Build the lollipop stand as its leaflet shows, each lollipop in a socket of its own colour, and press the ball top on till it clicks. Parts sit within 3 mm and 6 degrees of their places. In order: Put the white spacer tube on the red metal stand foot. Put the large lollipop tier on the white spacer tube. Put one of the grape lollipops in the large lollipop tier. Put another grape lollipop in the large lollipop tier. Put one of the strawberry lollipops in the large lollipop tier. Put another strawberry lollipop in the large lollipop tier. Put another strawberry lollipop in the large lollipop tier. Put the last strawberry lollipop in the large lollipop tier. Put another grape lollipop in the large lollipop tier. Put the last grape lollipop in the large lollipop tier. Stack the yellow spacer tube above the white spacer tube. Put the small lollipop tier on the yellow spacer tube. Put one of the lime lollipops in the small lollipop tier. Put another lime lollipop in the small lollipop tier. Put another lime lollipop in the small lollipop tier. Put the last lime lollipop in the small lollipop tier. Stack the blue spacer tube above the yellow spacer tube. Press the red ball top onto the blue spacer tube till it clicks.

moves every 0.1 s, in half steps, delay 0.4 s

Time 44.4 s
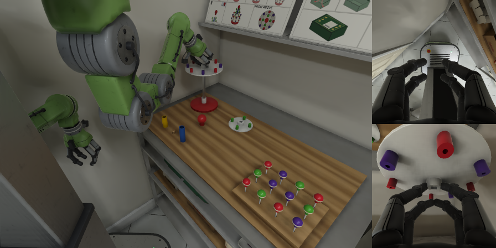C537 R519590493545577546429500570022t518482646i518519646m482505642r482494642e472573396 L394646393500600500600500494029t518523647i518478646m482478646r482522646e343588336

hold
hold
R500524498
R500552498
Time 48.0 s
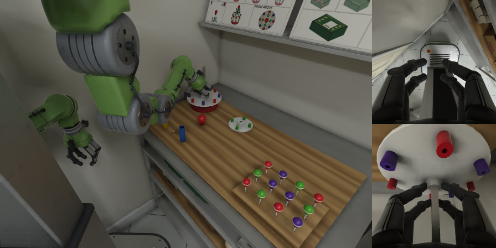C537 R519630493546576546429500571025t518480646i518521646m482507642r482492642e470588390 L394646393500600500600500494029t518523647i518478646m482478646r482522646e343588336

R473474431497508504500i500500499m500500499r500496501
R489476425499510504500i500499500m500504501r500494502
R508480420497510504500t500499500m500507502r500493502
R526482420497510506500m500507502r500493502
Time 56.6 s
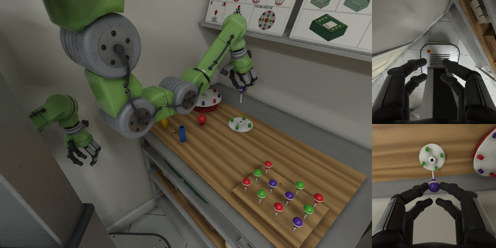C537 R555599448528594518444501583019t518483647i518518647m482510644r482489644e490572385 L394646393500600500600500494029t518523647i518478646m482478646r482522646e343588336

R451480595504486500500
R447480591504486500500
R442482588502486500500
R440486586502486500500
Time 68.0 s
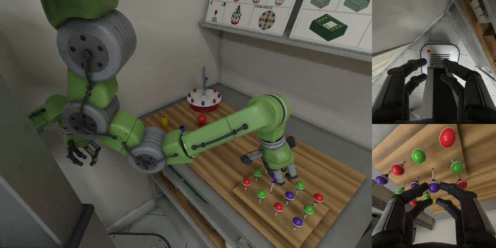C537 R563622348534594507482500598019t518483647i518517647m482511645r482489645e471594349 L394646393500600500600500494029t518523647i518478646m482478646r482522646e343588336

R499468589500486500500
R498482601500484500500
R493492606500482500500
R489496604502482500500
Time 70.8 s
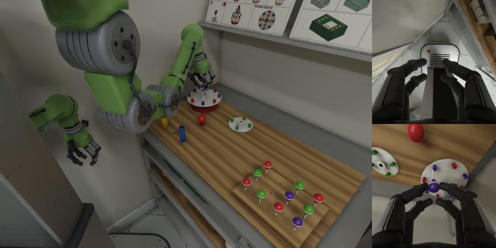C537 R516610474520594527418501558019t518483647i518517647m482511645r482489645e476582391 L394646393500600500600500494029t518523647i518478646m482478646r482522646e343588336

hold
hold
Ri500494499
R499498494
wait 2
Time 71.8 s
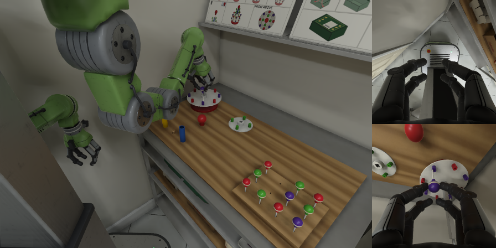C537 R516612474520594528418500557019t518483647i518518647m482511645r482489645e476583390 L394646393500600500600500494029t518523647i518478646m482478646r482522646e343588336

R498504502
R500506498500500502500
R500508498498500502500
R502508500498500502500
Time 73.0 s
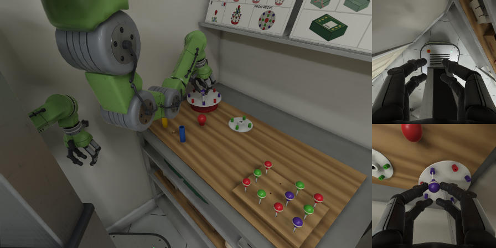C537 R517617475517595526418499557019t518483647i518518647m482511645r482489645e477583392 L394646393500600500600500494029t518523647i518478646m482478646r482522646e343588336

hold
hold
Rt500503499i500495499
R498498498500498500500t500501500i500499500
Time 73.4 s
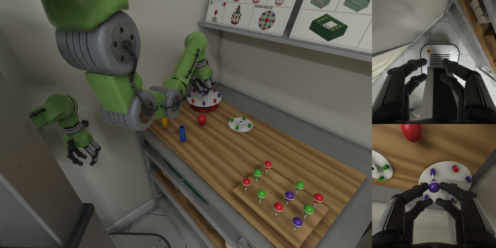C537 R517617475517595526418499557019t518483647i518518647m482511645r482489645e477583392 L394646393500600500600500494029t518523647i518478646m482478646r482522646e343588336

Rt500499500i500501500m500501500r500499500
R500494498500502500500t500498500i500501500m500502500r500498500
R501478496t500498500i500502500m500503500r500497500
R502460488500502500500t500497500i500503500m500503500r500497500
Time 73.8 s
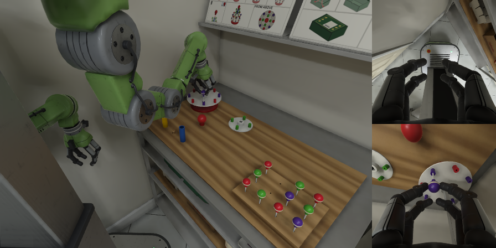C537 R517618475517595526418499557019t518483647i518518647m482511645r482489645e477583392 L394646393500600500600500494029t518523647i518478646m482478646r482522646e343588336

R515462462502506498500t500495500i500505500m500508501r500491501
R528474434502512498500m500509501r500491501
R537488411502514498500m500508501r500492501
R542496400501516496500i500501499m500505501r500495501
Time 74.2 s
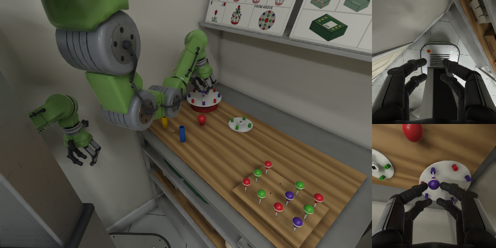C537 R517613474517595526418499558025t518480647i518520647m482513645r482487645e477582392 L394646393500600500600500494029t518523647i518478646m482478646r482523646e343588336

R544504398501516496500m500503501
R544508398500516496500
R544510398500516496500
R544512398501518496500
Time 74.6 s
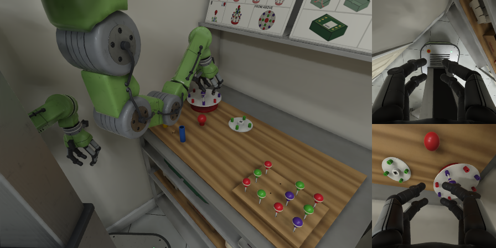C537 R525610457522594526424499565032t518476647i518524647m482522646r482478646e477586381 L394646393500600500600500494029t518523647i518478646m482478646r482522646e343588336

R544512398501518496500
R543512396502516498500
R545512396500516496500e480508456
R546512398500516496500e481508460
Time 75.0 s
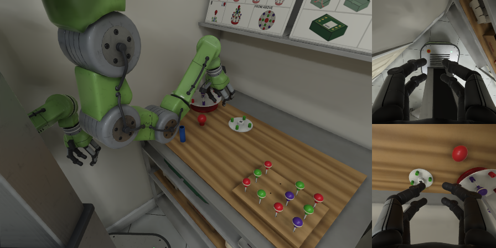C537 R533612438526593525431500572033t518476647i518524646m482523646r482477646e475589371 L394646393500600500600500494029t518523647i518478646m482478646r482522646e343588336

R544512398501518496500e482508466
R542512398501518496500e484510470
R542512400501516496500e485506478
R544514400501516496500
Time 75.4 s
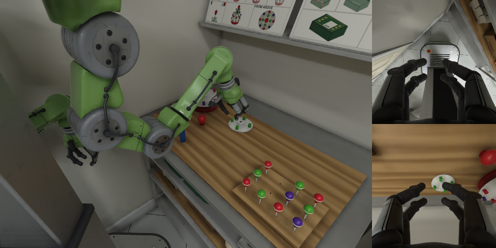C537 R544614414532592523441500581033t518476647i518524646m482523647r482477646e470593358 L394646393500600500600500494029t518523647i518478646m482478646r482522646e343587336

R544516400500518496500
R542518400500518496500
R541520406501516496500
R536524415501514496500
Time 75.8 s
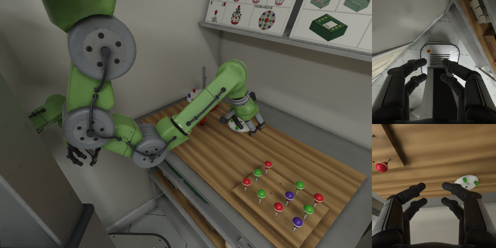C537 R553617395536591521450499587033t518476647i518524646m482523647r482477646e467594354 L394646393500600500600500494029t518523647i518478646m482478646r482522646e343588336

R525530440500512496500
R512536466
R504536487500504498500
R500530496
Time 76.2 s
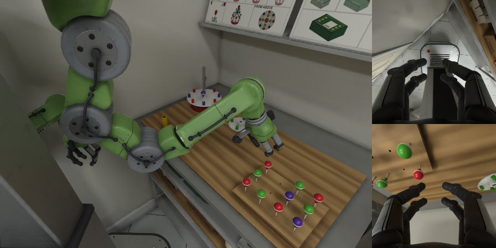C537 R562621374540590518461499592033t518476647i518524646m482523647r482477646e467596351 L394646393500600500600500494029t518523647i518478646m482478646r482522646e343588336

R498518500
hold
hold
hold
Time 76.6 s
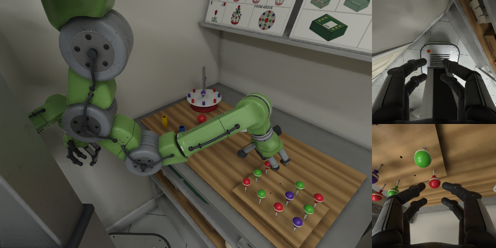C537 R565629367542589516465499594033t518476647i518524646m482523647r482477646e466598350 L394646393500600500600500494029t518523647i518478646m482478646r482523646e343588336

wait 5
R498498502t500506500i500495500m500495500r500505500
Rt500511500i500490500m500490500r500510500
Rt500503499i500497499m500496499r500503499
R498500500t500505498i500493498m500492498r500507498
Rt500504498i500493498m500494498r500505498
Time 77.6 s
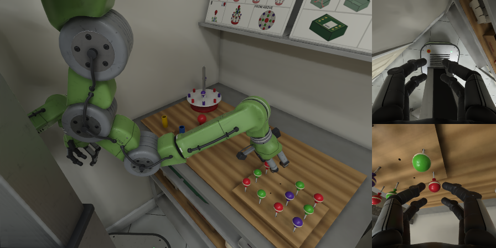C537 R565630367543589516465500594032t518476647i518524646m482523647r482477646e465598350 L394646393500600500600500494029t518523647i518478646m482478646r482522646e343588336

Rt500506499r500506499
hold
R498494500
R498476500i500493498
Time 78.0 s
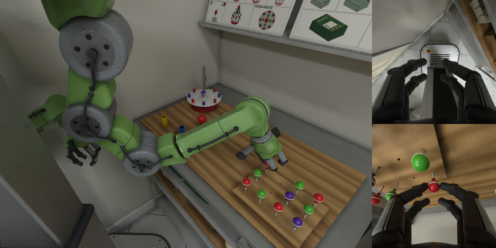C537 R565630368543589516465500594020t518482646i518518646m482515645r482484645e465598350 L394646393500600500600500494029t518523647i518478646m482478646r482523646e343588336

R500458500m500499500
R500448500
R497446506
R492450533
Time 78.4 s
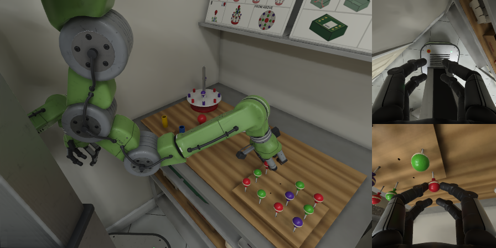C537 R564629368543589516465500594019t518483647i518518646m482511645r482489644e465598350 L394646393500600500600500494029t518523647i518478646m482478646r482523646e343588336

R486458562
R481468587
R476478602
R475484608
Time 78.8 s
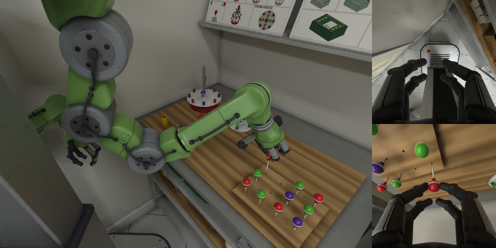C537 R564618369543589516465500594019t518483647i518518646m482511645r482489644e468596351 L394646393500600500600500494029t518523647i518478646m482478646r482522646e343588336

R475486610
R475488608
R475492606
R475492608
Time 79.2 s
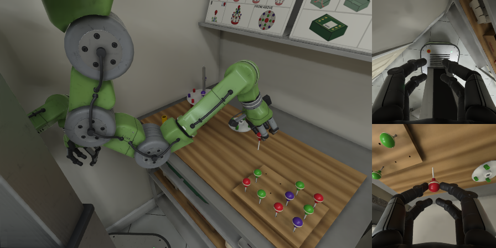C537 R560613388543589516466500594019t518483647i518518646m482510645r482489644e470594354 L394646393500600500600500494029t518523647i518478646m482478646r482522646e343588336

R475490608
R475490608
R475492606
R475492608
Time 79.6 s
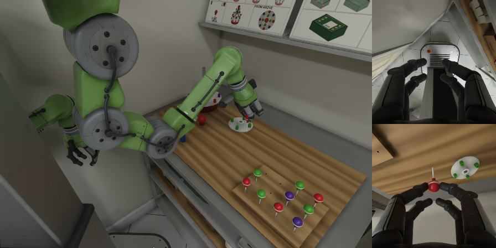C537 R555611412543589515466500594019t518483647i518518646m482510645r482489644e474593361 L394646393500600500600500494029t518523647i518478646m482478646r482523646e343588336

R473492608
R475490606
R475490606
R475490606
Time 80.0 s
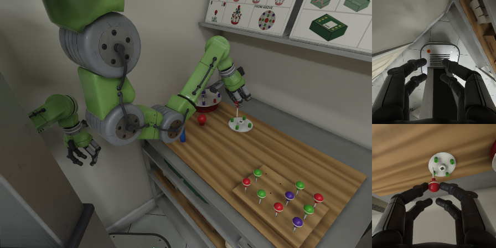C537 R550609436543589515466500594019t518483647i518518646m482510645r482489644e479590372 L394646393500600500600500494029t518523647i518478646m482478646r482522646e343588336

R475490606
R477490606
R477492606
R475494606
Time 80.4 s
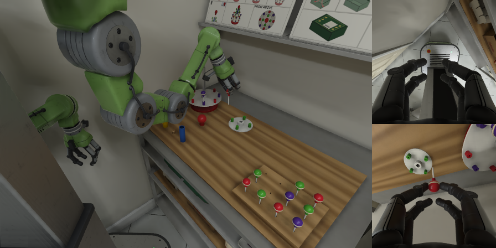C537 R545608459543589515466501594019t518483647i518518646m482510645r482489644e482584387 L394646393500600500600500494029t518523647i518478646m482478646r482522646e343588336

R475496606
R480502595502498500500
R484510579
R488520548
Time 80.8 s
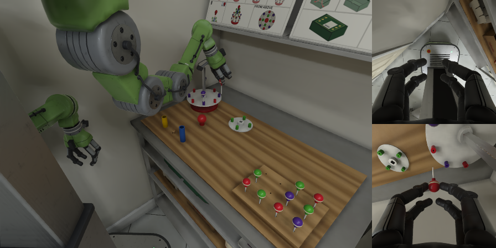C537 R539606483543589515466501594019t518483647i518518646m482510645r482489644e483575404 L394646393500600500600500494029t518523647i518478646m482478646r482522646e343588336

R495526521
R500520504
hold
hold
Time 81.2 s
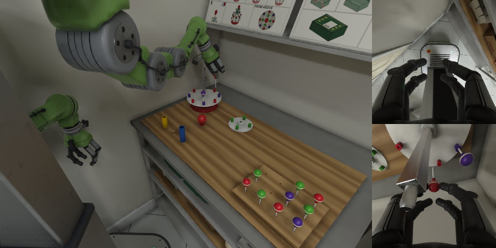C537 R535609503543589515466501594019t518483647i518518646m482510645r482489644e483559421 L394646394500600500600500494029t518523647i518478646m482478646r482522646e343588335

hold
hold
hold
hold
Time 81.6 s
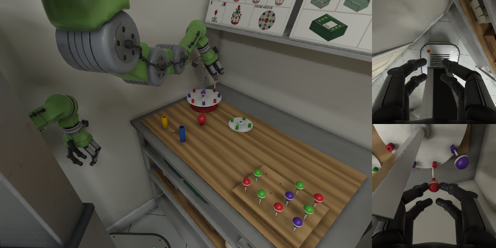C537 R535611504543589516465500594019t518483647i518518646m482510645r482489644e483559421 L394646393500600500600500494029t518523647i518478646m482478646r482522646e343588335

R500496496
R499496494
hold
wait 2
R496498500
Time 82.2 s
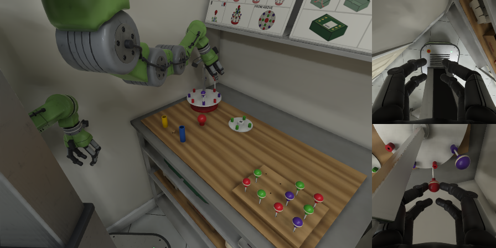C537 R535611504543589516465500594019t518483647i518518646m482510645r482489644e483559421 L394646393500600500600500494029t518523647i518478646m482478646r482522646e343588335

R495500505
R493500507
R495502505
R498502500
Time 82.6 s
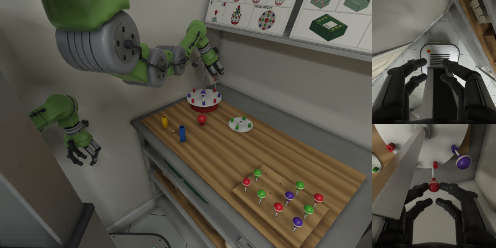C537 R535611504543589516465500594019t518483647i518518646m482510645r482489644e483560420 L394646393500600500600500494029t518523647i518478646m482478646r482522646e343588335

R500504498500500502500
R503508496
R505508495500500504500
R505508495500500504500
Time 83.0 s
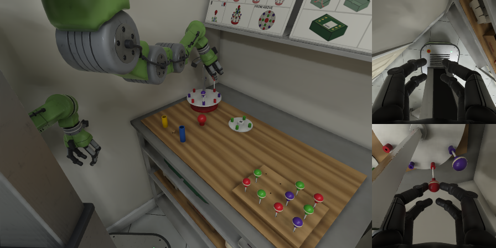C537 R534612505543589516465500594019t518483647i518518646m482510645r482489644e483558422 L394646393500600500600500494029t518523647i518478646m482478646r482522646e343588335

R503506496500500504500
R503508496500500504500
R503508496500500504500
R503508496
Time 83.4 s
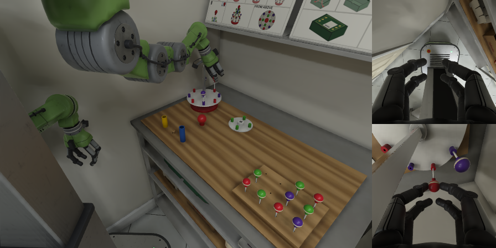C537 R535614505541590516465499594019t518483647i518518646m482510645r482489644e484557422 L394646393500600500600500494029t518523647i518478646m482478646r482522646e343588335

R501504496500500502500
hold
hold
hold
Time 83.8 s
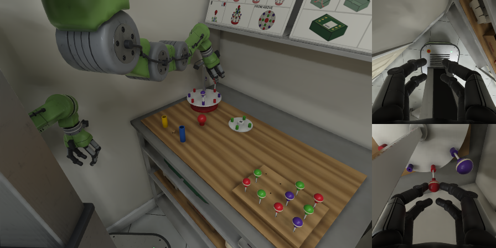C537 R536617505538591516465498594019t518483647i518518646m482510645r482489644e485556422 L394646393500600500600500494029t518523647i518478646m482478646r482523646e343588335

hold
Rt500503499i500496499
Rt500501500i500499500
Rt500499500i500501500m500501500r500499500
R500494496t500498500i500501500m500502500r500498500
R499476494t500498500i500502500m500503500r500497500
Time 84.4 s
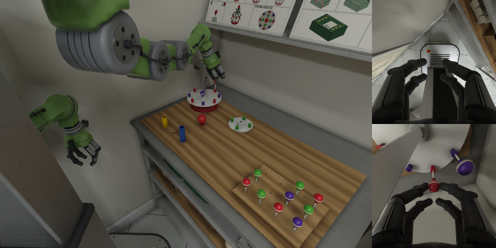C537 R536617504538591516465498594019t518483647i518518646m482510645r482489644e486556422 L394646393500600500600500494029t518523647i518478646m482478646r482522646e343588335

R502460488500502500500t500497500i500503500m500503500r500497500
R511458460500506500500t500495500i500506500m500509501r500492501
R520470431500508500500i500504500m500509502r500491502
R527482408500510502500i500502500m500508502
R531490395498510502500m500505501r500495501
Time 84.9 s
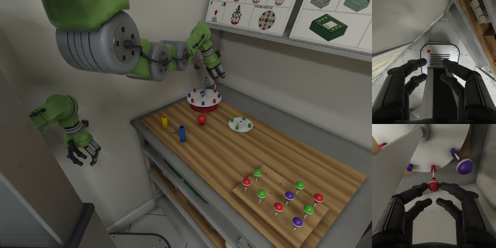C537 R537614504538591516465498594023t518481647i518520647m482512645r482487644e486557421 L394646393500600500600500494029t518523647i518478646m482478646r482523646e343588335

R533498391498510500500
R533502393498512500500m500502500r500498500
R533504391496512502500
R533504391496512502500
